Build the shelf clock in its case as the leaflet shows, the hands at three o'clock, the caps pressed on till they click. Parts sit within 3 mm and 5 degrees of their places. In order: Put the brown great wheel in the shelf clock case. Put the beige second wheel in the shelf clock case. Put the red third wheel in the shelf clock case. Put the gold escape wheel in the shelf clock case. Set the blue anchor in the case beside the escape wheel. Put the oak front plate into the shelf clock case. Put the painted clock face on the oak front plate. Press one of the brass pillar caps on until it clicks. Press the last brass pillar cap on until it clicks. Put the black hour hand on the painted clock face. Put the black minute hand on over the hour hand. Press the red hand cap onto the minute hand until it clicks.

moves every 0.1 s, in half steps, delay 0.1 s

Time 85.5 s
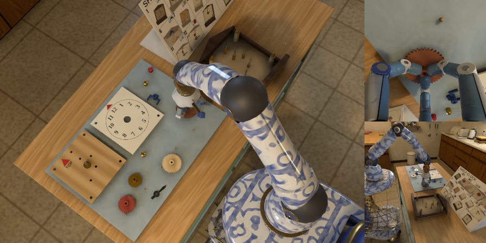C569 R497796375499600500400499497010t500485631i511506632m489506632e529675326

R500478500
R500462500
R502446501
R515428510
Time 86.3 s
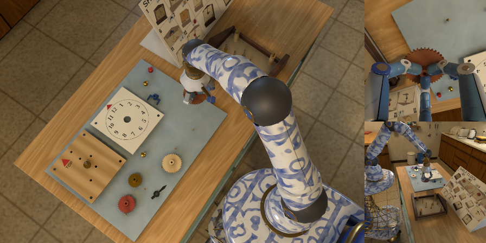C569 R509773382499600501400499497010t500485631i511506632m489506632e541665321

R587488555500500500500
R587496555e524504524
R587500555
R587500555i493494494m507495494
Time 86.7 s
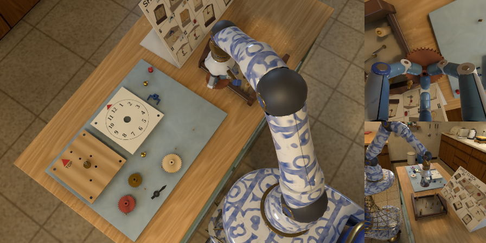C569 R528772393498600500400498496010t500485631i511506632m489506632e547666327

R589504556502500501500
R583514551
R573524545
R549530529
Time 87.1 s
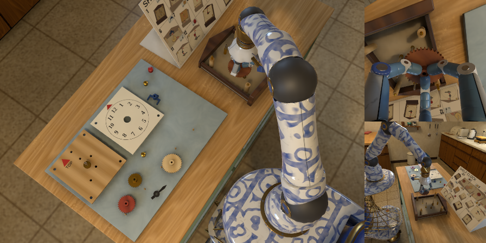C569 R547775404498600501400498496010t500485632i511506632m489506632e554670335

R524532513
R507520504
hold
hold
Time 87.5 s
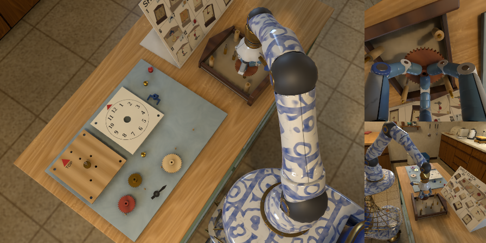C569 R550779406498600501400498496010t500485632i511506632m489506632e555672338

R500498500
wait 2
R501504498498500499500
R505508497
R504506498498500499500m507495495
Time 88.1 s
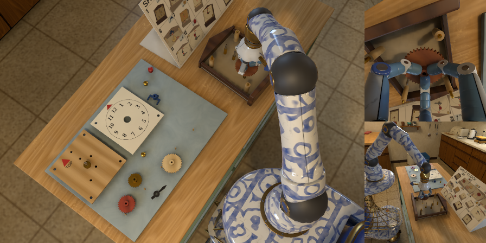C569 R550780406499600500400499496010t500485632i511506632m489506632e554672338

hold
hold
R500504500
R501510498
